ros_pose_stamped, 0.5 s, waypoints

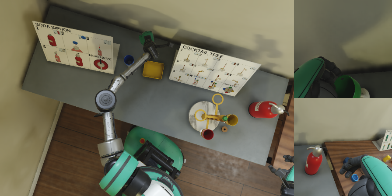R 461 -300 452, 8 16 -98, 90 -43 0, 58, tips 15 11 124, 24 83 125, 6 84 125, -10 40 66, -21 39 59. L 621 493 123, 0 -1 -100, -65 -76 1, 34, tips 15 -13 124, 15 -80 125, 6 -44 66, -10 -40 59, -21 -40 53. Base. Camera 293 271 1414, 5 3 -100, 61 -79 1
right_pose: {position: {x: 0.4614, y: -0.3004, z: 0.4521}, orientation: {x: -0.841, y: -0.534, z: -0.078, w: 0.047}}
right_gripper: {position: 0.0579}
right_thumb: {thumb_x: 0.0148, thumb_y: 0.0106, thumb_z: 0.1242}
right_index: {index_x: 0.0239, index_y: 0.0835, index_z: 0.1250}
right_middle: {middle_x: 0.0064, middle_y: 0.0836, middle_z: 0.1254}
right_ring: {ring_x: -0.0098, ring_y: 0.0405, ring_z: 0.0659}
right_little: {little_x: -0.0211, little_y: 0.0392, little_z: 0.0593}
left_pose: {position: {x: 0.6214, y: 0.4934, z: 0.1230}, orientation: {x: 0.939, y: -0.344, z: 0.000, w: 0.003}}
left_gripper: {position: 0.0341}
left_thumb: {thumb_x: 0.0154, thumb_y: -0.0127, thumb_z: 0.1242}
left_index: {index_x: 0.0154, index_y: -0.0796, index_z: 0.1253}
left_middle: {middle_x: 0.0065, middle_y: -0.0438, middle_z: 0.0663}
left_ring: {ring_x: -0.0095, ring_y: -0.0402, ring_z: 0.0586}
left_little: {little_x: -0.0212, little_y: -0.0397, little_z: 0.0534}
base: {forward: 0.0000, left: 0.0000, turn_left: 0.000}

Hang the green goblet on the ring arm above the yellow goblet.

right_pose: {position: {x: 0.4608, y: -0.3007, z: 0.4523}, orientation: {x: -0.841, y: -0.534, z: -0.079, w: 0.047}}
right_gripper: {position: 0.0580}
right_thumb: {thumb_x: 0.0149, thumb_y: 0.0106, thumb_z: 0.1242}
right_index: {index_x: 0.0239, index_y: 0.0836, index_z: 0.1250}
right_middle: {middle_x: 0.0064, middle_y: 0.0837, middle_z: 0.1254}
right_ring: {ring_x: -0.0099, ring_y: 0.0405, ring_z: 0.0656}
right_little: {little_x: -0.0217, little_y: 0.0393, little_z: 0.0595}
left_pose: {position: {x: 0.5734, y: 0.4356, z: 0.2052}, orientation: {x: 0.923, y: -0.385, z: 0.000, w: 0.004}}
left_gripper: {position: 0.0195}
left_thumb: {thumb_x: 0.0163, thumb_y: -0.0265, thumb_z: 0.1224}
left_index: {index_x: 0.0165, index_y: -0.0662, index_z: 0.1235}
left_middle: {middle_x: 0.0065, middle_y: -0.0448, middle_z: 0.0627}
left_ring: {ring_x: -0.0105, ring_y: -0.0420, ring_z: 0.0563}
left_little: {little_x: -0.0215, little_y: -0.0416, little_z: 0.0513}
